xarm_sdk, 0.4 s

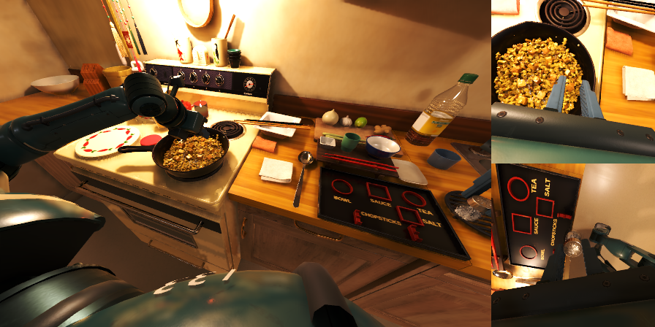R 404 -299 187, 1 0 -100, -91 -42 -1, 28. L 473 308 149, 64 -2 -77, -3 -100 0, 24. Base. Head 20 42. Camera 108 29 422, 70 25 -67, 34 -94 0
right.set_servo_cartesian([403.8, -299.3, 186.5, -179.4, 0.0, -65.2])
right.set_gripper_position(215)
left.set_servo_cartesian([473.3, 308.3, 149.2, 180.0, -40.0, -1.5])
left.set_gripper_position(183)
base.move(0.0, 0.0, 0.0)
head.move(20.1, 42.1)

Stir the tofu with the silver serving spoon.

right.set_servo_cartesian([403.5, -299.4, 186.9, -179.4, 0.0, -65.2])
right.set_gripper_position(146)
left.set_servo_cartesian([473.0, 308.2, 149.5, 180.0, -40.0, -1.5])
base.move(5.6, -66.1, -0.1)
